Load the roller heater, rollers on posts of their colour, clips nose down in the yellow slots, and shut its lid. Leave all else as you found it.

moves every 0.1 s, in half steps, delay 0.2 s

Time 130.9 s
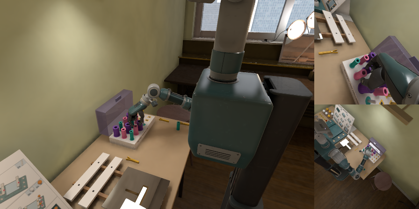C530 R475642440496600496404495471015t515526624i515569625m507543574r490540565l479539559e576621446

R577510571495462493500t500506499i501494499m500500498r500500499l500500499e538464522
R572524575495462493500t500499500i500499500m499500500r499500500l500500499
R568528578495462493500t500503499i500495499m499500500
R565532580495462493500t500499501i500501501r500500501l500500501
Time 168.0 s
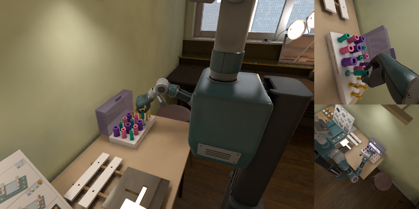C530 R482637462489592539403499475008t515531624i515564625m507544566r490542559l479540554e585621443

R502520498
R502530496
R500538498t500503499i500496499m500500501
R500540498t500501500i500499500
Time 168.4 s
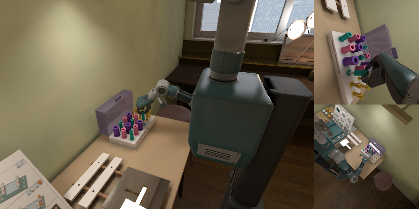C530 R482641462489592538403499475008t515531624i515564625m507544566r490542559l479540554e586622441

R500536498t500499500i500501500m500500499
R502524498t500499500i500501500m500500499
R502512496t500498500i500502500
Rt500498500i500503500
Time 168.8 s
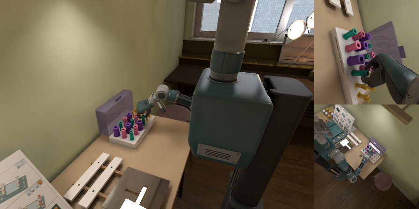C530 R482649462489592538403499475010t515530625i515565625m507544566r490542559l479540554e588623438

Rt500497500m500500501
R500498498i500501500m500500502r500500502l500499502
Rl500498503
Rm500500502
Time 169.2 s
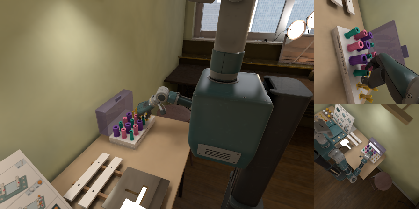C530 R483649462489592538403499475014t515527625i515568625m507544566r490542559l479540554e588623438

Rm499500502r500500502l501499502
Rl501500502
R500498498m500500502r500500502
Rm500500502r500500502
Rm500500502r500500502l500500501
Rm500500502
Rm500500502r500499501l500501501
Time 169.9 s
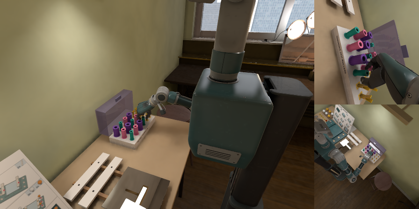C530 R482649462489592538403499475014t515526624i515568625m506544571r490542564l479538559e588623438

R500484498m500500502r500499501
R500460496500502500500m500500502
R495432493494508499500t500494500i500505500m500500502r500499501
R487414490482516498500t500489500i500511500e450494531
R475402491474522497500t500484500i500515500e425492540
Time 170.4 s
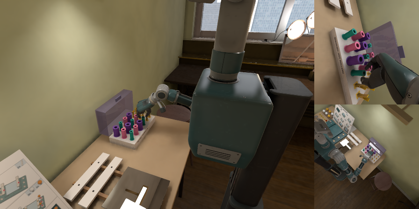C530 R482643461490592537403499477016t515525625i515569625m506544573r490541565l479539559e586622441

R464400494470526495500t500483500i500517500e406484544
R454404499470526495500t500482500i500517500e396476545
R445410504470526497500t500483500i500514501e389470540
R437418507470524497500t500487499i500512499e388468532
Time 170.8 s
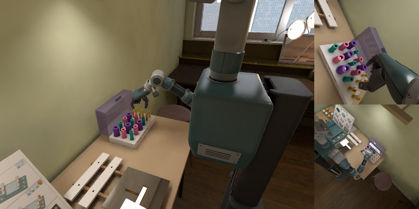C530 R475623460498598520400499493047t515505625i515590626m506544574r490540566l479539559e568619449

R428428512470524497500i500507499
R428446516472522497500
R436470517478518498500
R454488513486512498500
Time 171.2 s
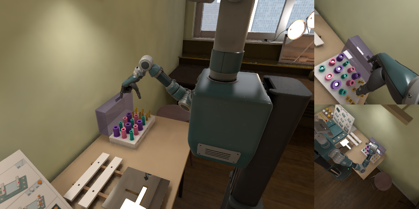C530 R461609462503600499401503510066t515492624i515602625m506544574r490540566l479539559e545612454

hold
hold
R502498496
hold
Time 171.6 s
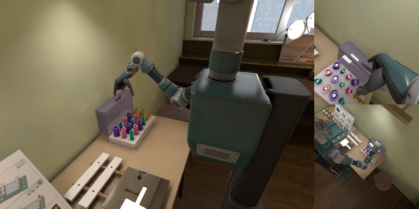C530 R455608464504600492401505515066t515492624i515602625m506544574r490540566l479539559e539610454

Rm500500501
Rt500499500i502501500m499501512r500499505l500499501
Rt500497499i504502499m498511532r499502527l501497515
Rt500497499i505503499m498539546r497527550l499509538
Rt500497499i504503499m498558535r497561547l494542546
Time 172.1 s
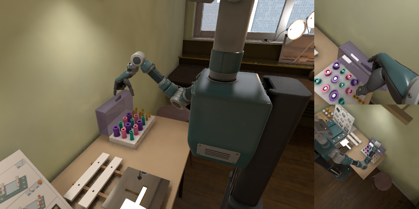C530 R455608464504600493401505515067t515491624i516603625m506544583r490539570l479538561e539610454

Rm500549516r499558525l492564526
Rm500522501r500538504
Rm500509500r500516498l499523494
Rm500504500r500507499l500509495
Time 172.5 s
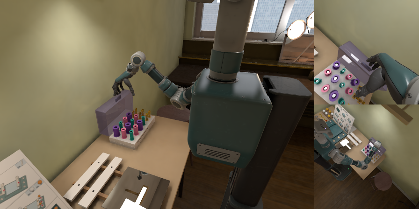C530 R455608464504600493401505515096t515488623i521602626m504601626r488597623l472589609e539610454

R502502498t500502501i500503499m500501500r500501499l500504498
R500518500500500502500
R500534500
R504538496
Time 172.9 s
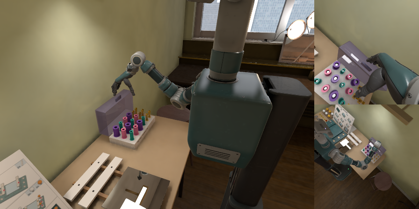C530 R455608464504600493401505515096t515488623i521602625m504605625r487606621l472602604e539611454

R513532491
R528520485502500500500
R542510481
R559508474
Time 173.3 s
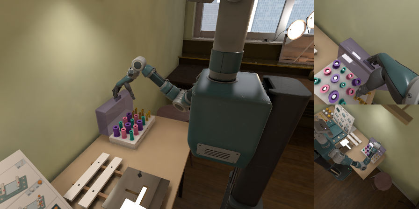C530 R456615463503600492401504515096t515489624i521604625m504604625r487605621l472603603e544614452

R570514470500500500500
R574522468500500500500i501500500m500498501
R574528468500500500500m500497502e571530474
R572534468500500500500m500496502e574532466
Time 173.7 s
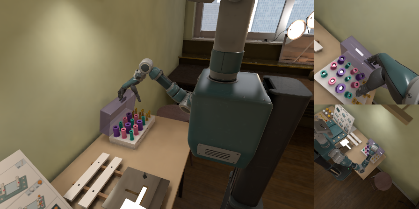C530 R468616459500600494401501515096t515489624i521603625m504607624r487605621l472603603e557619450

R572540468500500500500e579532459
R570546470502498502500
R566552469502498504500i500502499r500500501
R562558471501500506500m500501499
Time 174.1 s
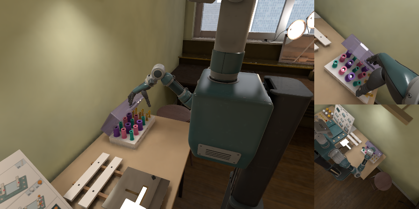C530 R483622453497600495401498516096t515490624i521603625m504603626r488605621l472603603e573625441

R557564472503500506500
R553570476503500508500i500503499
R547574479505498511500i500504499m500501500
R540578482505498513500i500504498
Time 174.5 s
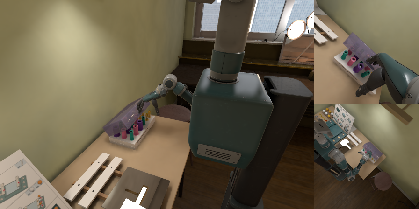C530 R494634448491600497402492515096t515490624i521602626m504604625r488604622l472603603e591630425

R534580486505500513500i500503499
R527578489505500513500i500501500
R519570492507500511500i500499501e530496431
R511556493505500509500
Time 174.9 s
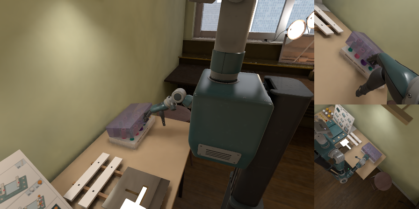C530 R502650446482598500403482515096t515490624i521606624m504605625r488605622l472603603e604630407

R505540494503502506500
R502522498
R500518498498500498500m500497501
Ri500499500m500496502
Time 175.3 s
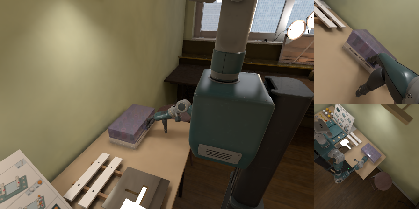C530 R504658445474597504405474515096t515490624i521604625m504607624r488605622l472603603e607629398

Rm500495502
R500508498499500494500t500502501i500497501m500494502r500498499l500499501
R509488495498500496500t500505502i500497501m500495502
R517464490500500500500t500514503i500493502m500492501
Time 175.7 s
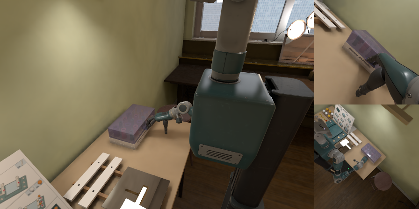C530 R504658445473596505405472515096t515490624i521604625m504607624r488605622l472603603e607629398

R524438487502500504500t501519503i500491502m500492500
R530424483503500506500t500495499i500504499m500501500
R545418477505500511500m500503500e547464475
R557420472505500513500e562450453
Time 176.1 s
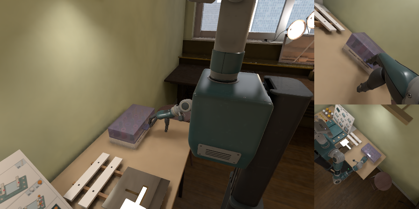C530 R508650444471596505406470515076t515505627i521592628m504599625r488603621l472602604e613625396

R562436471504498515500e563440443
R544460481505498513500
R521484492
R502498498
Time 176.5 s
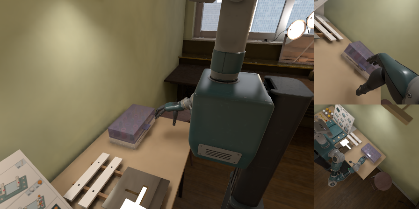C530 R519635439462592509409461514096t515491624i521602625m504602625r488603621l472602604e624615386

R496502500
hold
hold
hold
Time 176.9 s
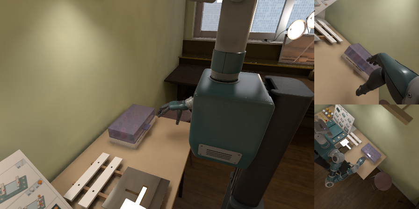C530 R520634439461592509409460513096t515491624i521602625m504602625r488603621l472602604e625614386

hold
R496502500
hold
hold
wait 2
